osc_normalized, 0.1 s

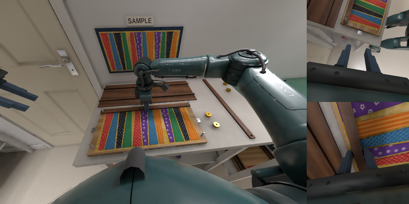R 458 -25 35, 0 0 -100, -100 3 0, 29. L 385 342 193, 3 -57 -82, -100 -6 0, 35. Base. Head -8 45. Camera 110 -11 415, 70 -10 -71, -14 -99 0

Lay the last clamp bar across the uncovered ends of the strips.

[-0.001, -0.013, 0.040, 0.000, 0.002, -0.014, 0.47, 0.000, 0.000, 0.000, 0.000, 0.000, 0.000, 0.36, 0.000, 0.000, 0.000, 0.000, 0.000]
